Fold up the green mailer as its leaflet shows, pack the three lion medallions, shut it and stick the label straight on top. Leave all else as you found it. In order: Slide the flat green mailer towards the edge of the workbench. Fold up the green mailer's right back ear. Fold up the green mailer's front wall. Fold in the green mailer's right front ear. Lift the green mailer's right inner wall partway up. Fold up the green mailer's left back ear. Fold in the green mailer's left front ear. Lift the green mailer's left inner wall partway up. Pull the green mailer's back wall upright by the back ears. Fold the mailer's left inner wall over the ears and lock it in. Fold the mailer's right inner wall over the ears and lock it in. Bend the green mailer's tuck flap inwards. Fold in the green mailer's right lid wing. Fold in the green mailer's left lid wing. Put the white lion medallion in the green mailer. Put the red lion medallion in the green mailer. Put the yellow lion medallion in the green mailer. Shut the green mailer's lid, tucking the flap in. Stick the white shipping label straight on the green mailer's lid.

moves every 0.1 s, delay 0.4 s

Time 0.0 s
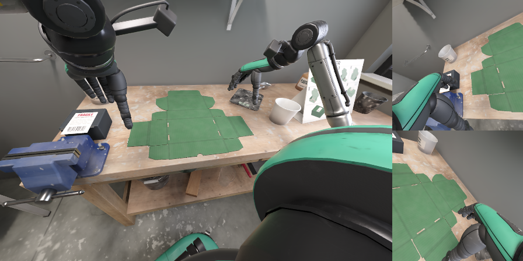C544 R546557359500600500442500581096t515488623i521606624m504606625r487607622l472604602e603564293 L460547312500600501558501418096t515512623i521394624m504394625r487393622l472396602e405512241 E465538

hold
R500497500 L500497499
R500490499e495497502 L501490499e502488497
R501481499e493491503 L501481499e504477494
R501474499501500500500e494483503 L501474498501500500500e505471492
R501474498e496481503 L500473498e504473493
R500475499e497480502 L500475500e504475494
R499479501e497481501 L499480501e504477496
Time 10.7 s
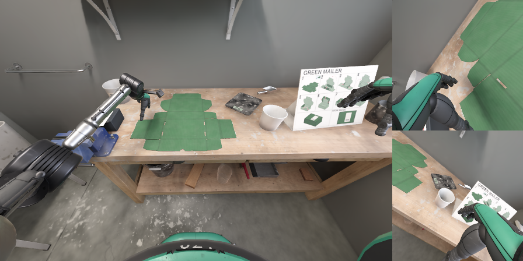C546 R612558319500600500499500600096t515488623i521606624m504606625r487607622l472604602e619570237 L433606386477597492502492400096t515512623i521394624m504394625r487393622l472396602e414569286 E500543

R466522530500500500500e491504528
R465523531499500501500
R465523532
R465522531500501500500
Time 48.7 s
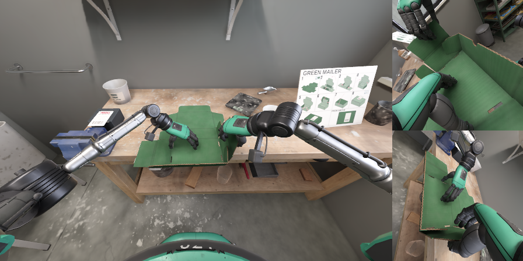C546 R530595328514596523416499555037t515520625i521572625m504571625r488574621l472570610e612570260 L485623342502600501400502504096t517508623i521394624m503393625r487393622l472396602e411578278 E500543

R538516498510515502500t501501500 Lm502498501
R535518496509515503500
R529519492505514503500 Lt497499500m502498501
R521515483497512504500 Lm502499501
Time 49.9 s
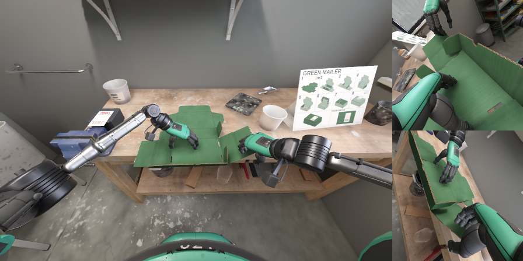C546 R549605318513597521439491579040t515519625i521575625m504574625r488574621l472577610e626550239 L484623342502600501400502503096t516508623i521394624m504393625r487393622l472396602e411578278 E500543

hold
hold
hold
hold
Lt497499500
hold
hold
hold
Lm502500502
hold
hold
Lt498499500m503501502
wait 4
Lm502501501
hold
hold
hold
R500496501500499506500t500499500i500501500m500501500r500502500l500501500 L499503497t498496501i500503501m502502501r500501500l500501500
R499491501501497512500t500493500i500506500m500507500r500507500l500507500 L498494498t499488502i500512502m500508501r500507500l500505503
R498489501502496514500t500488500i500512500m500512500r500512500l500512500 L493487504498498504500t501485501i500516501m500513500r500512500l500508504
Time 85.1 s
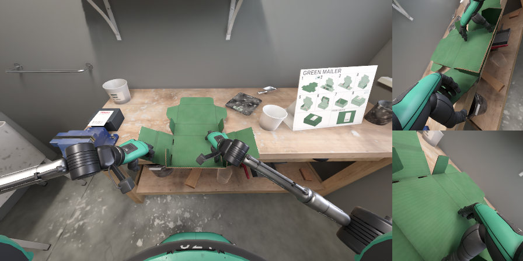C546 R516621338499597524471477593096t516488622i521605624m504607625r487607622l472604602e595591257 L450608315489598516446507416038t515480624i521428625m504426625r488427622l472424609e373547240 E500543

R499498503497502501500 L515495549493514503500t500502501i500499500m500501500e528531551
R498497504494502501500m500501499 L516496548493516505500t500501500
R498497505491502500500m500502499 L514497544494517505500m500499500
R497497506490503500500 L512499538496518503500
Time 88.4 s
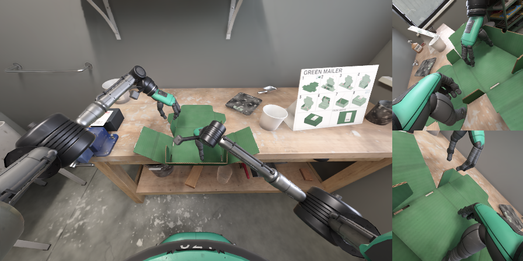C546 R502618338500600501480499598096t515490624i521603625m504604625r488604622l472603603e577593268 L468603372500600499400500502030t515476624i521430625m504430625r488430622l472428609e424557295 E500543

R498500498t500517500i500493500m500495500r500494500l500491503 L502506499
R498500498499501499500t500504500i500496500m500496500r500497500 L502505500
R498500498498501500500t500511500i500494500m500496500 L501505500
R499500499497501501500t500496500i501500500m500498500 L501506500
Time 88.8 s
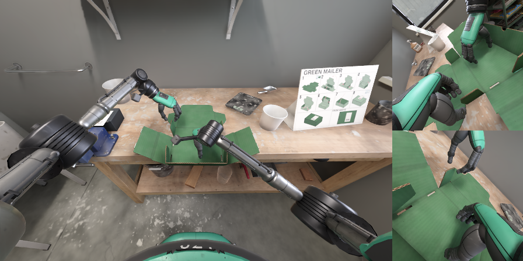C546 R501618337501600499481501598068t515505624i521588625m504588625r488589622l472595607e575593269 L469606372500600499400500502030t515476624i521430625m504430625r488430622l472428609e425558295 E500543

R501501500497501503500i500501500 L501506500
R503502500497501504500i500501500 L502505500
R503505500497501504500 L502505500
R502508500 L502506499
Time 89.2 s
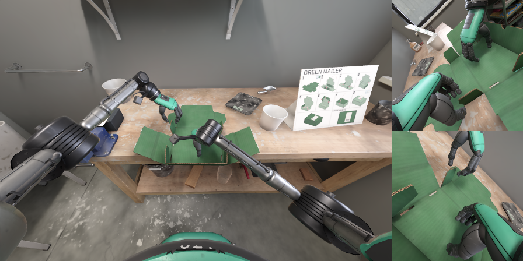C546 R500618336501600496482504598056t515513625i521584626m504585625r488585622l472587610e574593269 L469608372500600499400500502030t515476624i521430625m504430625r488430622l472428609e426559295 E500543

R500511500 L501506499
R500512499 L501505500
R500512498 L501503501
Rm500503502 L500502501
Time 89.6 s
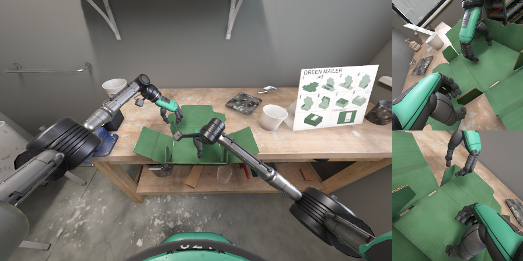C546 R501620336495600491483508598060t515510625i521584626m504584625r488585622l472586610e574594269 L470611372501600499400501502030t515476624i521430625m504430625r488430622l472428609e427560295 E500543

hold
Ri501501500
Ri501502500m500504502
hold
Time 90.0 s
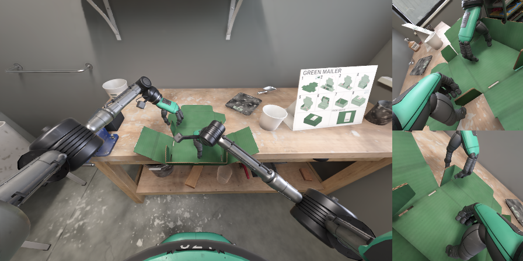C546 R500621337494600494483505598058t515510625i521583625m504582624r488585622l472586610e575594268 L470613372500600499400500502030t515476624i521430625m504430625r488430622l472428609e428560296 E500543

Rm500505503 L500500502
Rm500506503 L500501503
Ri501503500
hold
Rm500507503
hold
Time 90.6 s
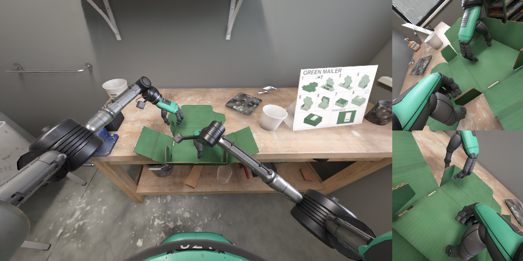C546 R500621337495600495483504598058t515509625i521583625m504582624r488585622l472586610e575594268 L470613372500600499400500502030t515476624i521430625m504430625r488430622l472428609e428560296 E500543

R501513498m500508504
R501515498
R501517498m500509504
R501518498
R501519498i500501501m500510505 L500501502500500500500
Rm500511505
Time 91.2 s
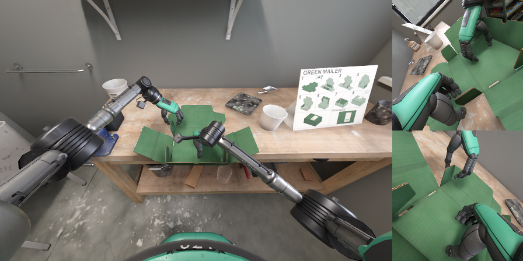C546 R500621337495600495483504598059t515509625i521585625m504582624r488585622l472586610e575594268 L470613372500600500400500502030t515476624i521430625m504430625r488430622l472428609e428560296 E500543

Ri499501501
R501520498m501513504
Rm501514504
Ri500502500
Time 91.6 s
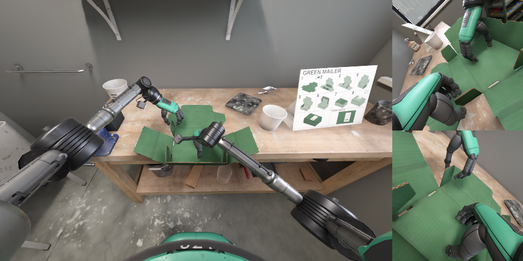C546 R500621338495600497483502599058t515509625i521584625m504582624r488585622l472586610e575594268 L470613372500600500400500502030t515476624i521430625m504430625r488430622l472428609e428560296 E500543

Ri500502499m501515504
Rm502516504 Lt501486500i501507500m500489500r500488500l500502500
Lt503477496i501515496m500486503r500488501
Ri500499500m502517504 Lt504476494i500514495m500485502r500488500
Rm501518504 Lt504480494i499514495m500486501r500492500
Lt503480492i499513494m500488499
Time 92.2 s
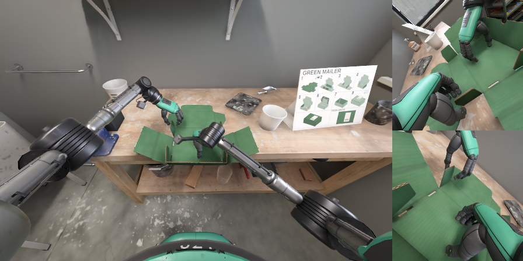C546 R500621338495600497483502599058t515509625i521585626m504581625r488585622l472586610e575594268 L470613372500600500400500502030t515475624i521431625m504430625r488430622l472428609e428560296 E500543

Rm501519504 Lt504474487m500489498
Rm501519503 Lt504471483m500492498
Lt504473484i499515493
Rm501520503 Lt503476486i498518492
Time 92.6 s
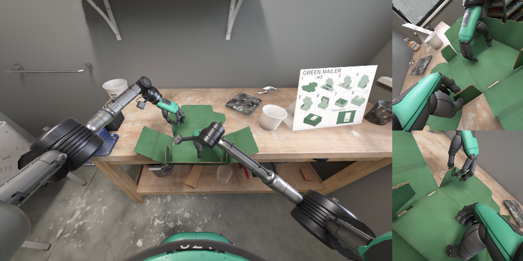C546 R500621338495600497483502599058t515509625i521585625m504581624r488585622l472586610e575594268 L470613372500600500400500502014t518455622i521442623m504410627r488415622l472430609e428560296 E500543

hold
hold
hold
Ri500499500m501520503
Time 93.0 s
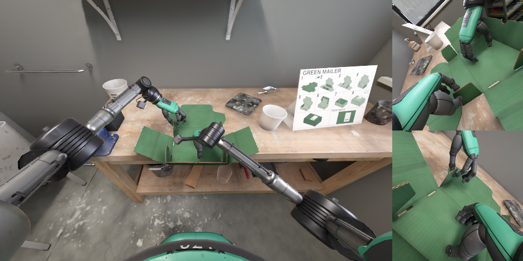C546 R500621338495600497483502599059t515509625i521585625m504582624r488585622l472586610e575594268 L470613372500600500400500501016t518450621i523438623m504401625r488413622l472430609e428560296 E500543

L499503505
hold
Ri500498500
hold
hold
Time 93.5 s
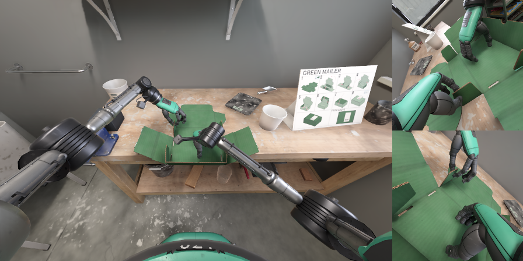C546 R500621338495600497483502599059t515509625i521585625m504582624r488585622l472586610e575595268 L470613372500600500400500501016t518450621i521438623m504400625r488413622l472430609e428560297 E500543

Ri500497501 L499498499506500500500
L499493494511500500500e460515481
L498490490514500500500
Ri500497500m501521503 L499491490515500499500
L500492489515500499500
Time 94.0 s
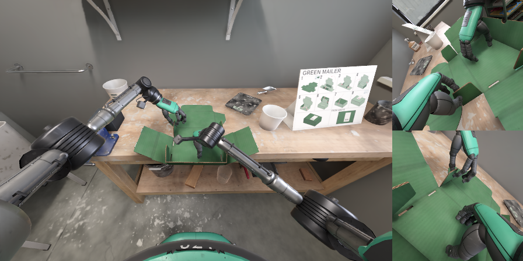C546 R500621338495600497483502599059t515509625i521585625m504582624r488585622l472586610e575595268 L470613373500600501400500502016t518450621i521438623m504400625r488413622l472430609e428560297 E500543

L501493487515500500500
L501492483513500502500
L501493480509499503500
L501497479506499504500
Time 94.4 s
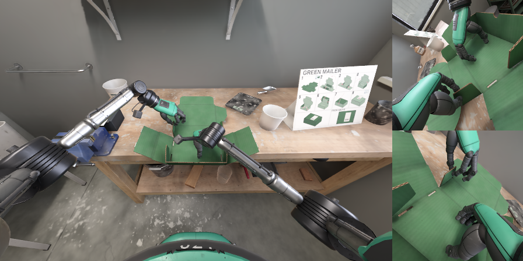C546 R500621338494600497483502599059t515509625i521585625m504582624r488585622l472586610e575595268 L470609368500597523400500501016t518450621i521438623m504400625r488413622l472430609e412566287 E500543

Rm501522503 L502500478504498504500
L502504477501498505500
L502508477499498506500
Rm501523503 L501513478498498506500
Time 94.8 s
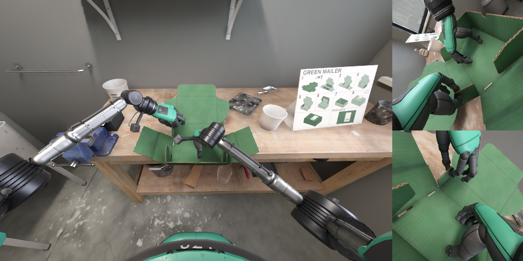C546 R500621338494600497483502599059t515509625i521584625m504582624r488585622l472586610e575595268 L470607361496591540400496499016t518450621i521438624m504400625r488413622l472430609e401569278 E500543

L501515480498498505500
L501512487
Ri500497500
Rm502523502
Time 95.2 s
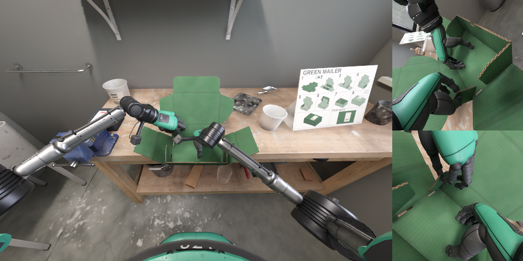C546 R500621338495600497483502599059t515509625i521585625m504582624r488585622l472586610e575595268 L470608351488589544401489495016t518449621i521437624m504400625r488413622l472430609e395569272 E500543

Rm502524502
L500504500
Ri500496501 L501509500t503481489
L501515501497501502500
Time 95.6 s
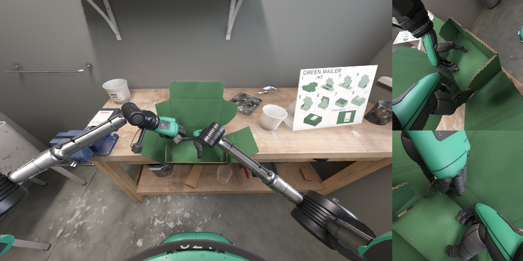C546 R500621338495600497483502599059t515509625i521585625m504582624r488585622l472586610e575595268 L470611347484589544401486493016t518449621i521437624m504400625r488413622l472430609e393570270 E500543

L500520501i500517493
Ri500495500 L499524502
L499527503
Ri500494500m501517503 L498530503496500502500
Ri500493500m501516503 L498531504
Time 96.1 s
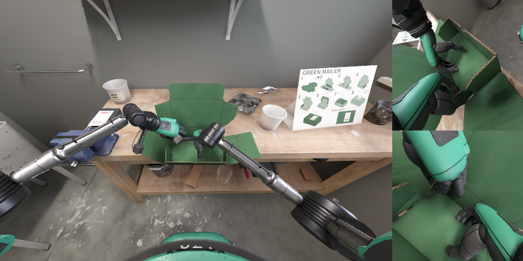C545 R500621338494600497483502599061t515509625i521586626m504586624r488585622l472586610e575595268 L471612347484589543401486494016t518450621i521437623m504400625r488413622l472430609e394570271 E500543

L499530504497500503500
Ri500493499m500515503 L499524503
hold
Rm500514504
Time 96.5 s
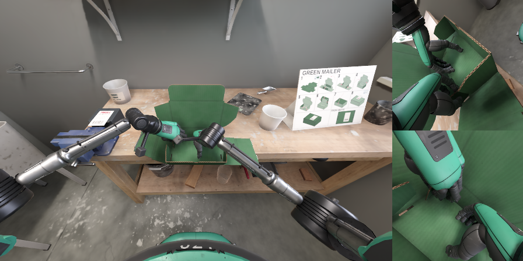C545 R500621338494600498483501599062t515509625i521586626m504587624r488585622l472586610e575595269 L471617348485589543401486494017t517451621i521438622m504400625r488413622l472430609e395572271 E500543

Ri500503500m501513504 L498517503
Ri500505501m501512504 Li500509497
Rm501511504 L498518503
Rm501510504 L498520503
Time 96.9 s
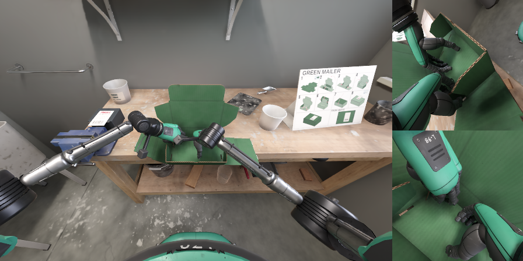C545 R500621338495600498483501599059t515509625i521579625m504587624r488585622l472586610e575595269 L471620348484589543401485494017t517452621i521439622m504400625r488413622l472430609e396573271 E500543

Ri500502500 L499520503t502487494
Rm501510505 L499518502
Ri500503500m501509505 L498519503i500506499m500499501
Rm501508505
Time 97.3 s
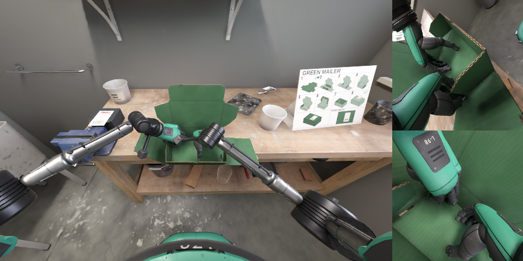C545 R500621338495600498483501599060t515509625i521582626m504587624r488585622l472586610e575595269 L471621348484589542401485494017t517451621i522438622m504400625r488413622l472430609e396573271 E500543

Ri500500499 L498518503m501499501
Ri500499500m501508504 Lt501491496
Lm502498501
Li500503499
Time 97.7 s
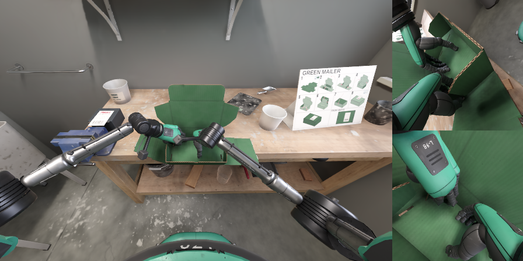C545 R500621338495600498483501599061t515509625i521584626m504586625r488585622l472586610e575595269 L472621348485589543401486494017t516452621i522439622m503402625r488413622l472430609e396573270 E500543

Rm501508504 Lm503497501
L497517503496500505500m503496501
L497517503496500507500m504495500
Rm501507504 L498516503497500507500m504494500
L498516502497500508500t501491496m504495500
L498515502497500508500m504496500
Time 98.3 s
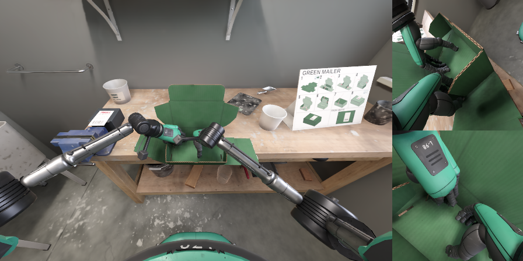C545 R500621339495600498483501599060t515509625i521584626m504586625r488585622l472586610e575595269 L472621348485589543401487494017t516453622i521438622m504403625r488413622l472430609e396573270 E500543

L498515502496500508500
hold
Rm500508503
L497516502
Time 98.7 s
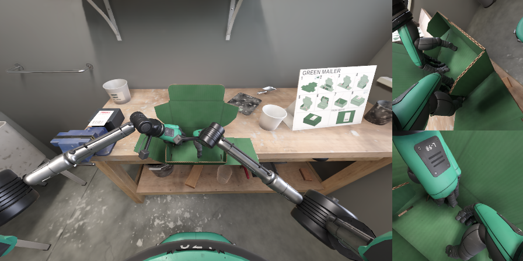C545 R500621339495600498483501599060t515509625i521584626m504585625r488585622l472586610e575595269 L472621348481588543402482495017t517452621i522437622m504402624r488413622l472430609e397573271 E500543

hold
hold
Rm501507504 Lt501490495i500504500m501501502
Lt501488494i500508497m501504502
Lt501486493
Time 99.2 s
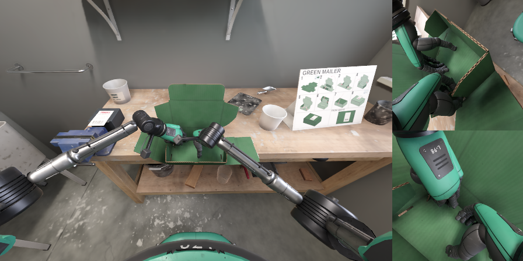C545 R500621338495600498483501599060t515509625i521584626m504585625r488585622l472586610e575595269 L472621348479588543402479494017t517452621i522437622m504402623r488413622l472430609e398573272 E500543

Rm500506504 Lt501484493m503504503
Lt500484493m503504502
Lm504504502
L495516502497499505500m504503502
hold
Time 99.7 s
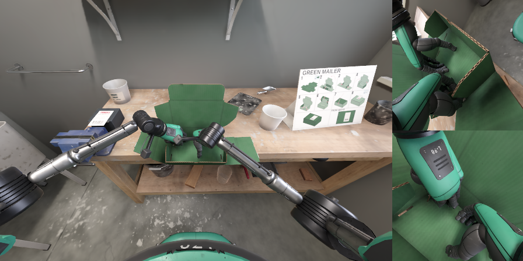C545 R500621338495600498483501599060t515509625i521584626m504585625r488585622l472586610e575594269 L472621348479588543402479495016t517452621i522438622m503404623r488413622l472430609e398573272 E500543

hold
hold
R503514499493501499500
R506509501494503499500
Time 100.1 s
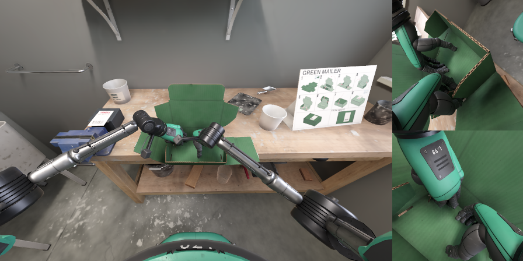C545 R500621338495600498483501599060t515509625i521584626m504585625r488585622l472586610e575595269 L472621348478588543402479495016t517451621i522436622m504404624r488413622l472430609e398573272 E500543

R512508506497506498500
R519508510501509497500m499504503 L495515501
R523508512503511497500m498504502 L497513501
R521507514503511497500m498503501 L498510503
R514507519501507498500m497503500 L498510511
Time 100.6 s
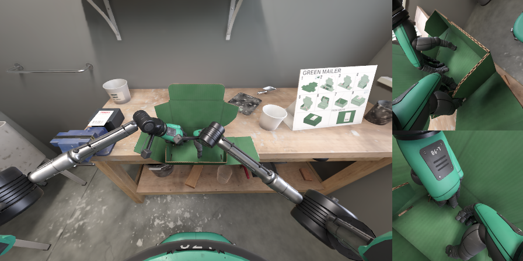C546 R501620338495600497484502599061t515509625i521584626m506586627r488585622l472586610e575594268 L473621348479588543402479495016t517451621i522436622m504404624r488413622l472430609e398573272 E500543

R506506524 L497510520497499504500
R503506528m497505499 L496511527t498494496m496494500
R502506531 L496512530t497494496m496491499
R502506531499500499500t500502500m498506498 L496512531499499503500t496494496m496491499
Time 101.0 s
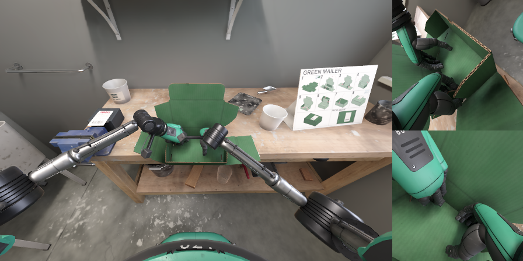C546 R508621342498600504498496600061t515509625i521584626m505587628r488585622l472586610e577595267 L473620347478588542403478495015t517451621i522436622m505405624r488413622l472430609e398573272 E500543

R502504527t500505500 L497511527t497492496m496492500
R501497513500500500500t500506500i500504500m500508499 L497513517499499505500t501493496m497494500
R501489498 L497514510499498507500t502495497m498495500
R501489495t500503500m501499500e506497500 L497514505t502496498m500498501
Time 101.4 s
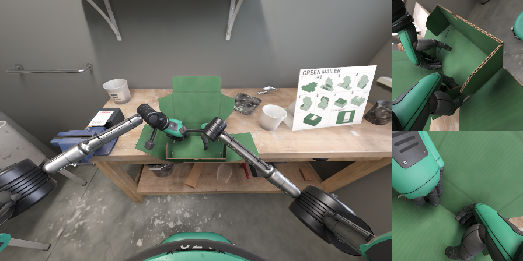C545 R509621352499600504500496600062t515506624i521584626m504582627r488585622l472586610e574593272 L473620356477588541403477495012t517449620i522438621m504405624r488413622l473430609e403573278 E500543

Rt501500500m501496500 L497513502498499505500t502496498m504501502
Rt500499500m501495500 Lm504504502
R499501502t500498500
Lm504504502
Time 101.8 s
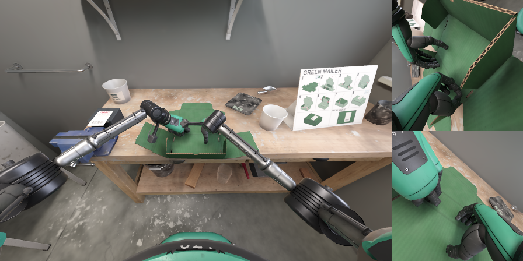C546 R510618356500600504499496600061t515511624i521584625m503589625r488585622l472586610e572591274 L473621362474587542403475494010t514447619i522440621m501404622r488413622l473430609e407572280 E500543

L499501501500500500500
hold
Lm504502502
Lm501497501
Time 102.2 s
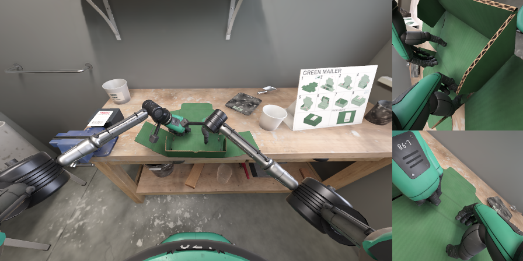C546 R510617355500600504499496600059t515510624i521585625m504585625r488585622l472586610e573591274 L473621363474587542404474494010t514448619i522441621m502406621r488413622l473430609e408572281 E500543

Lm499495501
R501494498501500500500 L499504499m497491500
R502474494504499500500 L497506498499499503500m496491500
R506458489507497501500 L496507497499498505500m496491500
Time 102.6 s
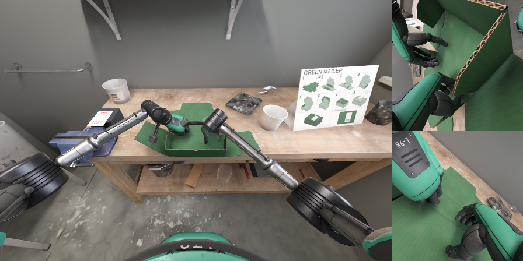C546 R510617355500600504499496600060t515509624i521585625m504584625r488585622l472586610e573590273 L474621362475587543403475494008t514448619i522441621m505409623r488413622l473430609e408572280 E500543

R519456484508493503500 Lm498491500
R531465484506490506500 Lm502493500
R539477489502489508500 Lm504494500
R542488495500488509500 Lm504496501
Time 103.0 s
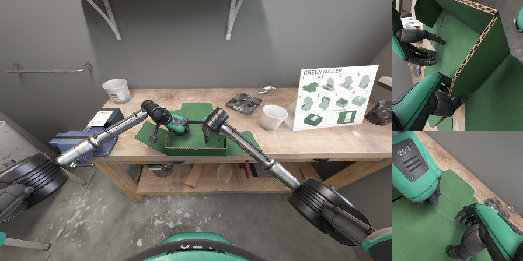C546 R510612354500600507499493600060t515509624i521585625m504584625r488585622l472586610e575590273 L473621362473586543404474493009t514448619i522441621m503407623r488413622l473430609e408572280 E500543

R542500502497487511500e542484473 Lm504498501
R538511506496488511500 Lm504499501
R528522507497492508500 Lm504500502
R516531505498496504500 Lm504501502
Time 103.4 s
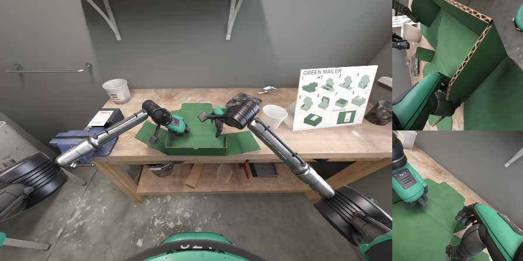C546 R519597348492599515489484598060t515509624i521585625m504584625r488585622l472586610e590588266 L473621362471586543404472492010t514448619i522441621m501405623r488413622l473430609e407572280 E500543

R503531503499498502500 Lm504501502
R494525502
R488515502 Lm504499501
R488505500 Lm504497501
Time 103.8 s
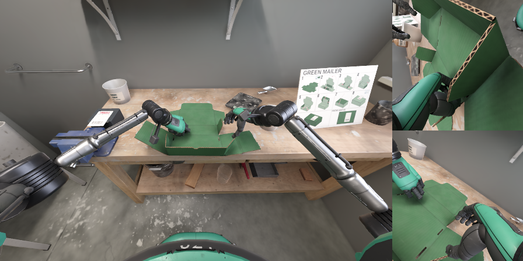C546 R535599348476597509474485595060t515509624i521585625m504584625r488585622l472586610e603583256 L473621362471586543404472492010t514448619i522441621m503406623r488413622l473430609e407572280 E500543

R496497499499500501500 Lm504496501
R508491496499500502500 Lm503495501
R524481492498501505500
R535475487498502509500 Lm503495500
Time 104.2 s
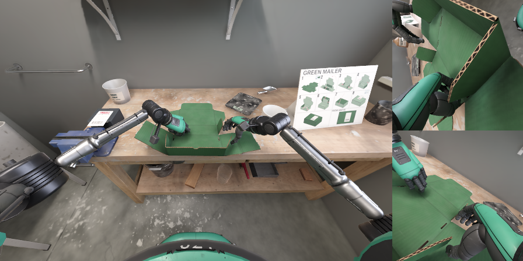C546 R535611349473596507471485595060t515509624i521585625m504584625r488585622l472586610e602585254 L473620362472586543404473492009t514448619i522441621m504407623r488413622l473430609e407572280 E500543

R541473482498503511500
R542474479498504512500
R540477479498505512500e522477462 Lm503496501
R539487481498506512500e512488462 Lm503497501
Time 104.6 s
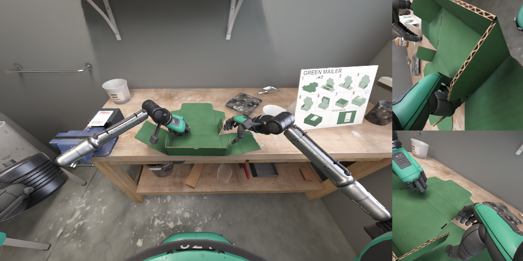C546 R538607347469595505472486595060t515509624i521585625m504584625r488585622l472586610e605583252 L473620362472586543404473492010t514448619i522441621m504406623r488413622l473430609e407572280 E500543

R538506486497509512500 Lm502498501
R533519491497510511500 Lm502499501
R519515496498507506500 Lm503500502
Lm503501502
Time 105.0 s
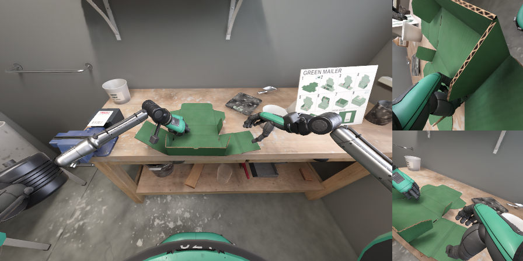C546 R553597340455589505479484597060t515509624i521585625m504584625r488585622l472586610e617573237 L473621362472586543404472491010t514448619i522441621m504405623r488413622l473430609e407572280 E500543

R500501501500500500500 Lm504501502
Lm504499501
Lm504498501
Lm504497501
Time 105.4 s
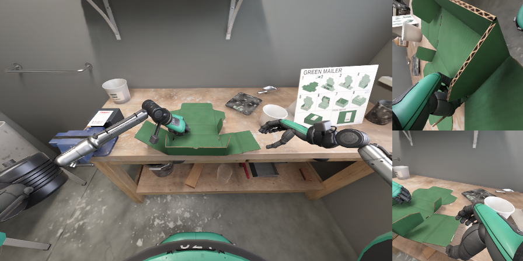C546 R568599334442581509495485599060t515509624i521585625m504584625r488585622l472586610e616575224 L473620362472586543404472491010t514448619i522441621m504406623r488413622l473430609e407572280 E500543

Lm503496501
L497510498m503495500
L497513498m503494500
L497514499
L497514499m504495501
L497515498m504496501
